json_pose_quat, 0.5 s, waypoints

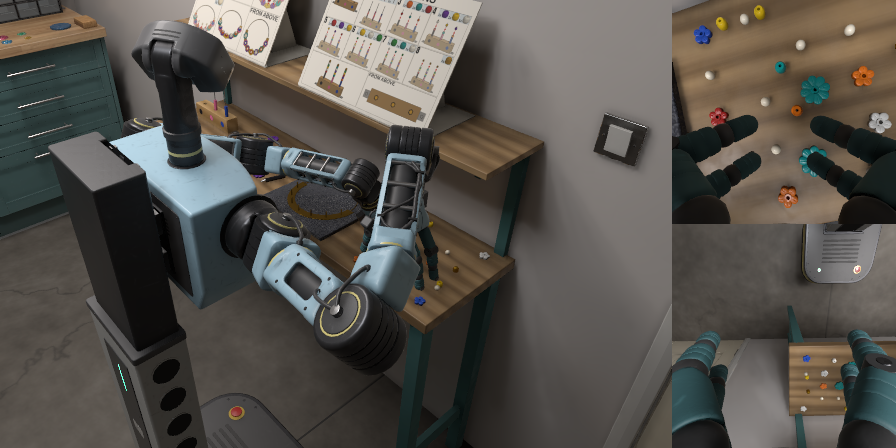R 251 -355 1070, 0 1 -100, 0 100 1, 112, tips 19 -66 131, 19 66 131, -19 66 131, -19 -66 131. L 511 -99 856, 45 -3 -89, -25 -96 -10, 40, tips 19 28 112, 19 -28 112, -19 -28 112, -19 28 112. Base. Camera -356 -861 1706, 54 60 -58, 74 -67 1
{"right": {"position": [0.251, -0.355, 1.070], "rotation": [0.001, -0.002, -1.000, -0.004], "gripper": 0.112, "thumb": [0.019, -0.066, 0.131], "index": [0.019, 0.066, 0.131], "middle": [-0.019, 0.066, 0.131], "ring": [-0.019, -0.066, 0.131]}, "left": {"position": [0.511, -0.099, 0.856], "rotation": [0.018, -0.963, 0.137, -0.233], "gripper": 0.040, "thumb": [0.019, 0.028, 0.112], "index": [0.019, -0.028, 0.112], "middle": [-0.019, -0.028, 0.112], "ring": [-0.019, 0.028, 0.112]}, "base": [0.000, 0.000, 0.000]}

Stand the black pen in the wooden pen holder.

{"right": {"position": [0.251, -0.351, 1.071], "rotation": [0.002, -0.001, -1.000, -0.002]}, "left": {"position": [0.512, -0.095, 0.856], "rotation": [0.016, -0.963, 0.136, -0.233], "gripper": 0.039, "index": [0.019, -0.028, 0.113], "middle": [-0.019, -0.027, 0.112]}, "base": [0.004, 0.082, 0.000]}
